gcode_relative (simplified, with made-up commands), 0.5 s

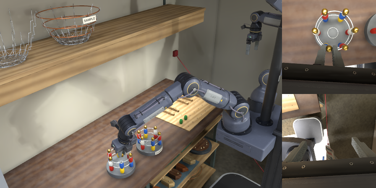R 278 -375 378, 0 0 -100, 0 -100 0, 110. L 344 733 148, 34 -4 -94, -12 -99 1, 15. Base. Camera -429 1287 993, 65 -59 -48, -69 -73 -4

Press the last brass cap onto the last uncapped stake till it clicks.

T2 G91 G1 X-3.5 Y8.8 Z-1.0 A0.0 B0.0 C0.0 S0.0
